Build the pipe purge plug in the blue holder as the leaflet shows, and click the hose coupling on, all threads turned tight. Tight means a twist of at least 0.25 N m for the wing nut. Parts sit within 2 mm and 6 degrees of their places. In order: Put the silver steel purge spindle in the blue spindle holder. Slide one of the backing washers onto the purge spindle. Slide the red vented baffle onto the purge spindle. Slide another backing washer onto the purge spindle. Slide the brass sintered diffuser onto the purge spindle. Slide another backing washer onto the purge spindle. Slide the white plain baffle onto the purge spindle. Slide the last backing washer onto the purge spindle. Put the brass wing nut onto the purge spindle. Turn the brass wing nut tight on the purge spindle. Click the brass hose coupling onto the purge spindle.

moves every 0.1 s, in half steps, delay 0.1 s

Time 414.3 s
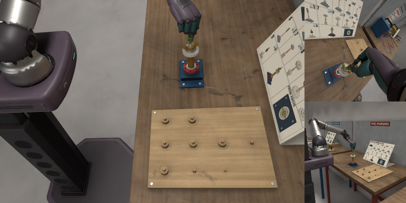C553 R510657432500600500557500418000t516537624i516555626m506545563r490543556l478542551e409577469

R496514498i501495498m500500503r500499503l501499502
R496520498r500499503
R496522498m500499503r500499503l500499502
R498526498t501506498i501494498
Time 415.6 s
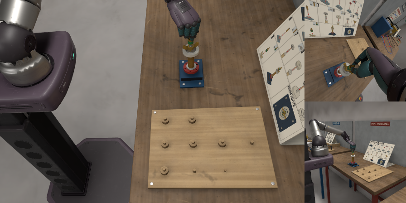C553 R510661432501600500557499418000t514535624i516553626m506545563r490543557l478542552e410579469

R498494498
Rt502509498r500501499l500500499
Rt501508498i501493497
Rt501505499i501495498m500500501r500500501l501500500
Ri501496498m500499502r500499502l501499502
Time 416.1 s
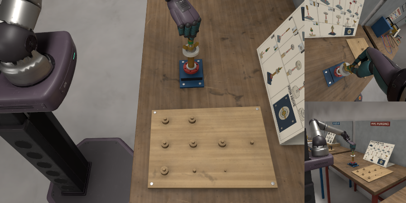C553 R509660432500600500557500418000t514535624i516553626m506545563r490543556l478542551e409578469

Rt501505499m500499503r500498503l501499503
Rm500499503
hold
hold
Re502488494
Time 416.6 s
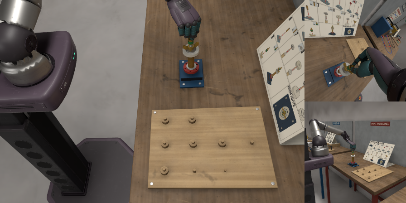C553 R510660432500600500557500418000t515535625i517554625m506544567r490541559l478540554e409578469

Re511462477
Re520440461
Re525430449
Re527432445
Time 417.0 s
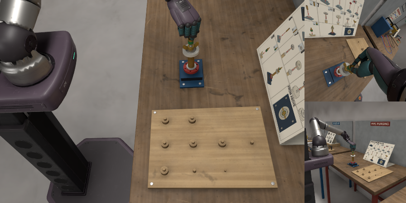C553 R509660432500600499557500418000t515535625i517554625m506544567r490541559l478541554e411573466

Re529436441
Re531442439
Re531446439
Re533450438
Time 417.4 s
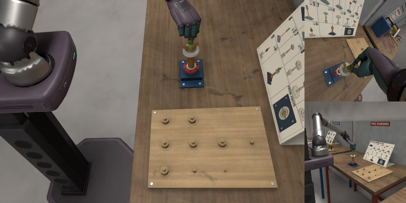C553 R509660432500600499557500418000t515535625i517554625m506544567r490541559l478541554e416562457

Re535456436
Re535460434
Rt500503499i500497499r500500501e531468441
Rt500501500i500499500r500500501
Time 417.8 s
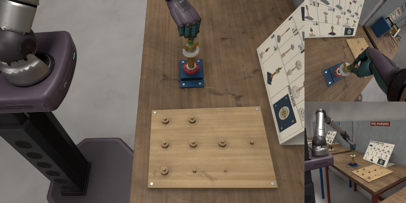C553 R509660432500600499557500418000t515535625i517554625m506544567r490541559l478541554e421555446

Rt500498500i500502500r500500499
Rt500496500i500504500r500500499
Rt500493500i499510500m500500501r500500501l500500501
R498498498t501482500i499521500m500499503l500499502
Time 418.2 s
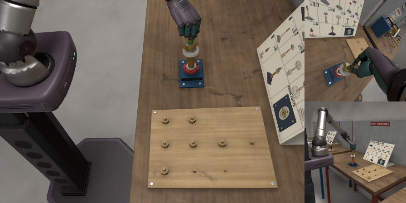C553 R510660432500600500557500418002t514533625i516556625m506544567r490541559l478540554e424552441

Rt501478500i499526500m500500505r500500502l501498503
Rm500500505r500500502l501498503
R496498498r500500502
Rm500500502r500500502l500500502
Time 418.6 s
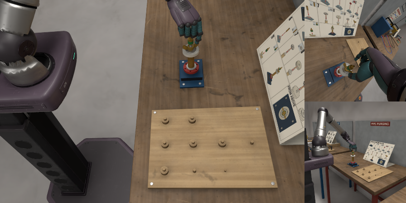C553 R510660432500600500557500418035t515512625i515581626m506543572r490541562l479539557e424552441

Rr500500502
Rr500500502
Rl500501501
Rr500499501
R498498498r500499501
Rr500499501
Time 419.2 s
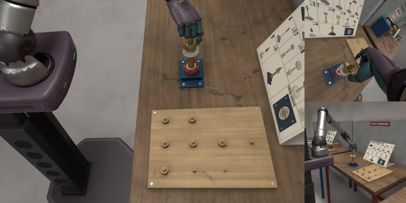C553 R509660432500600500557500418040t515509625i515584625m506543574r490540565l478539559e424552441

R498488498
R498468498
R492442496502500498500
R476420491506500492500
R455414482511500485500
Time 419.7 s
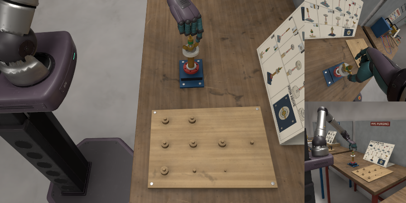C553 R509656432500600500557500418040t515509625i515584625m506543574r490540566l478539560e422550440

R431422475517500475500
R415438470519500471500
R412452468522500469500
R417462470521500471500
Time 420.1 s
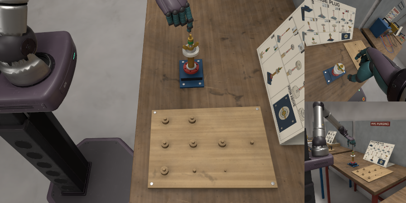C553 R501643429512599508557499418040t515509625i515584625m506543574r490540566l478539560e407539429

R431470475517500477500
R451480482513500485500
R472488491
R488496495502500496500
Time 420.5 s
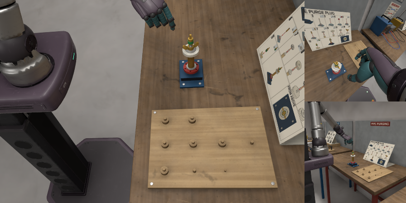C553 R489637426527595518557500418040t515509625i515584625m506543574r490540566l478539560e394532415

R496498498
hold
hold
hold
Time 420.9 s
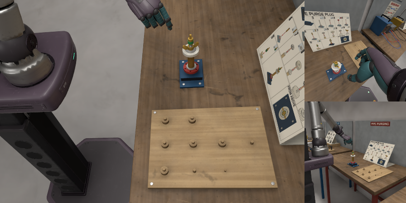C553 R488636425528594519557500418040t515509625i515584625m506543574r490540566l478539560e393531412

hold
hold
hold
hold
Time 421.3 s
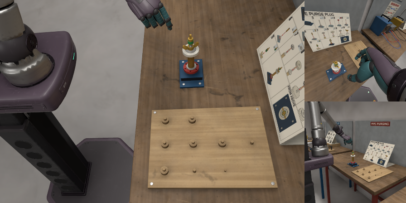C553 R488636425528594519557500418040t515509625i515584625m506543574r490540566l478539560e393531412

hold
hold
hold
hold
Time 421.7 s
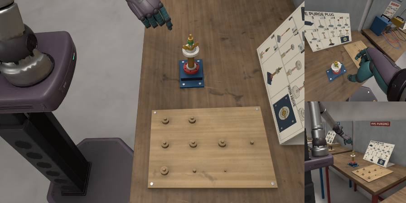C553 R488636425528594519557500418040t515509625i515584625m506543574r490540566l478539560e393531412

done
